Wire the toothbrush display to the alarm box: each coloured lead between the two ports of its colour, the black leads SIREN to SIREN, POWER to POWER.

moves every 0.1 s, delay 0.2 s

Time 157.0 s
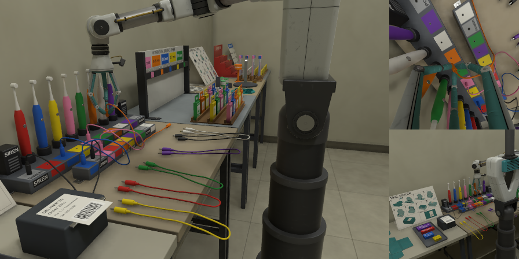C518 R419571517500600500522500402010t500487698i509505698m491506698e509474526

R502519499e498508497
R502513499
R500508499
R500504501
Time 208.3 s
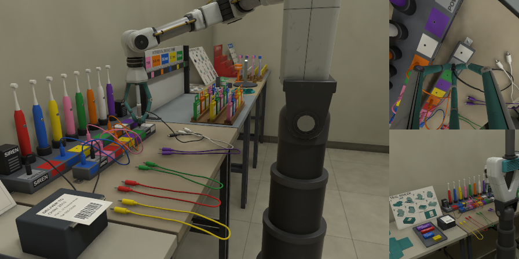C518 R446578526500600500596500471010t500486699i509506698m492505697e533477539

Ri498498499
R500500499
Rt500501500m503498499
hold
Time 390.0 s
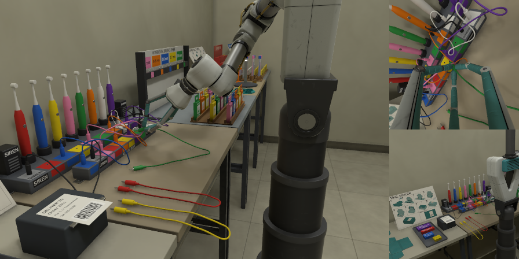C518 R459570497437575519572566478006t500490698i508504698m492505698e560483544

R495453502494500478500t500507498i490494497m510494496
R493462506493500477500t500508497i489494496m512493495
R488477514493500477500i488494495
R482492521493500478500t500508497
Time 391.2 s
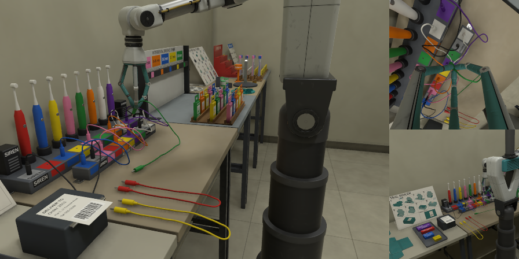C518 R447560513499600500595501470004t500491697i507504698m492505698e533463540

hold
R501499499501500500500
hold
hold
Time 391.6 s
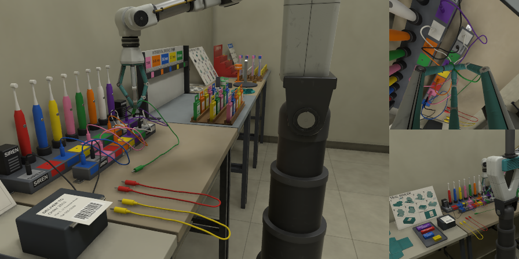C518 R446560514500600500595500470004t500491697i507504698m492505698e532462540

R502498503t500506498m511494495e505504502
R504498507t500505499i490496496m510495496e507506503
R506507509t500504499i491496497m509495497e507507503
R506517507t500504499i492497497m508496497
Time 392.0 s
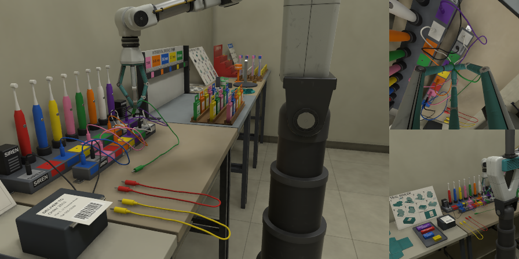C518 R447560516500600500595500470005t500491698i507504698m492505698e532463540

R506528500t500504499i493497497m507496497
R504533494t500503499m507497497
R501527492
R499519494500500500500i494498498
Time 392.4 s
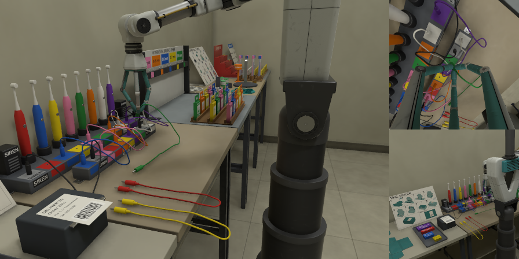C518 R448568517500600500595500470005t500491698i507504698m492504698e533467540

R499509497t500505499i494497498m507496498
R500504498
R500502498
R500502498
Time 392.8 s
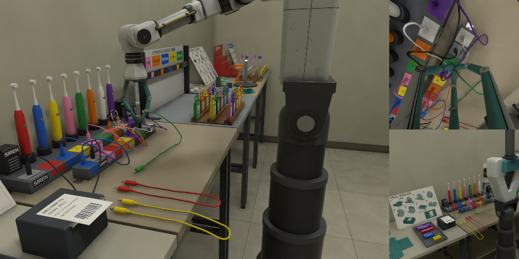C518 R448574516500600500595500470005t500491698i507504698m492505699e531469539

R501503498
R500504499
R498502499
R494501500
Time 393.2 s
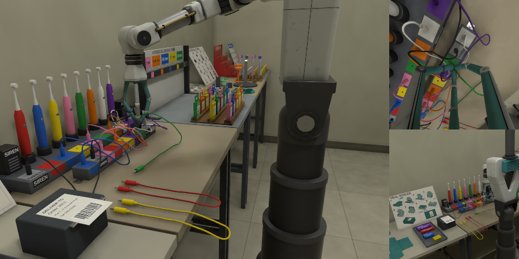C518 R448575515500600500595500470005t500492698i507505698m492505699e531470539

R491500501
R490501502
R490502502i493495498
R491503502m507495497
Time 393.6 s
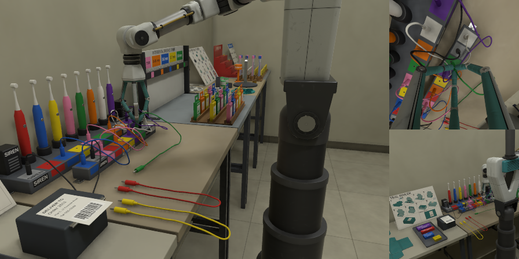C518 R445574516500600500596500470005t500492698i507505698m492506699e529470538

R494504501
hold
R501504499
hold
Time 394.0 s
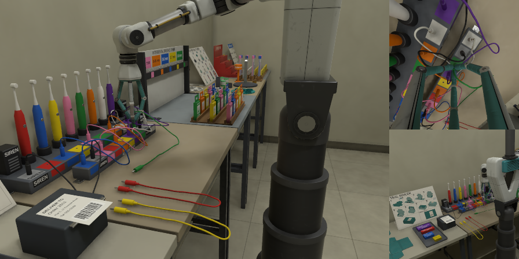C518 R442574516500600500596500470004t500491698i507503697m492504698e526470537

hold
R503504499
R504504499
R504505499i494498499
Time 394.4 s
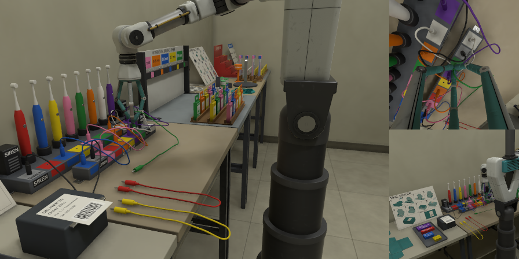C518 R442574516500600500596500470004t500491699i507503697m492503698e526470537

R504507499
R503508499
R504510499
R504511499
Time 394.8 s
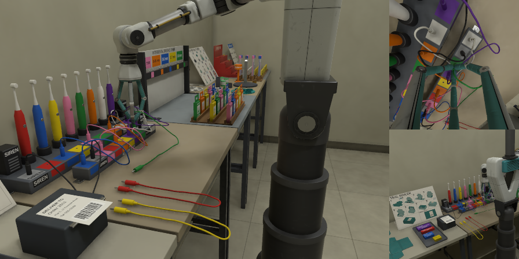C518 R443574516499600500596501470004t500491699i507502697m492503698e527470538

R504512499
hold
hold
hold
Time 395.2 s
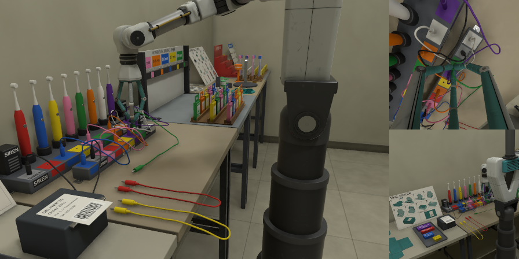C518 R442574516499600500596501470004t500490699i506501696m491502698e527470537

hold
hold
hold
hold
hold
